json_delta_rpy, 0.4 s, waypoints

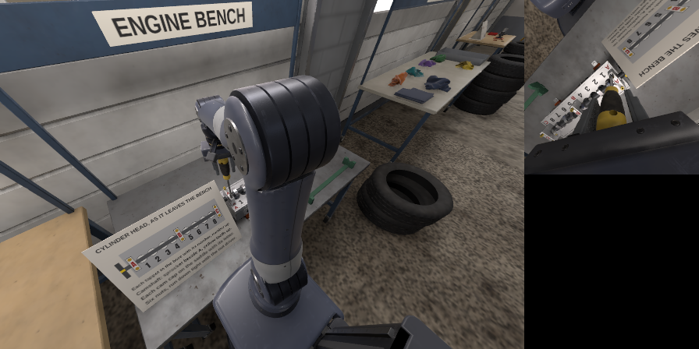R 414 -77 326, 0 0 -100, 43 90 0, 45. Base. Head -40 48. Camera 1 102 778, 51 -43 -74, -65 -76 0

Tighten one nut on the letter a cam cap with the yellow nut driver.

{"arm": {"position": {"x": -0.6, "y": 0.5, "z": 0.2}, "rotation": {"roll": 0.1, "pitch": 0.0, "yaw": -0.7}, "grip": 0.00}, "base": {"forward": 0.0, "left": 0.3, "turn_left": 0.0}, "head": {"pan": 0.2, "tilt": 0.0}}
